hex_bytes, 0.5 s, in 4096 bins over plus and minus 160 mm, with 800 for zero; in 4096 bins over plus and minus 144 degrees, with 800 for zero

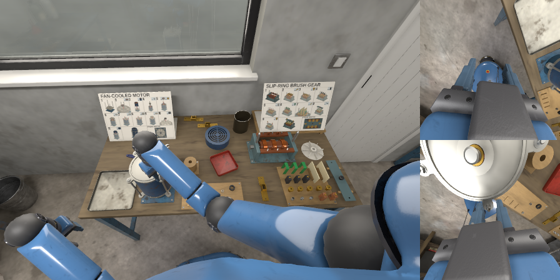R -205 689 344, 0 100 0, 68 0 74, 27. L -498 729 124, -14 98 10, 58 0 81, 58. Base. Head -13 53. Camera 953, 0 80 60, 100 0 0

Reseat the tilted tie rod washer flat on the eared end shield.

803801801800800800FF1800800800800800800635800800800800800
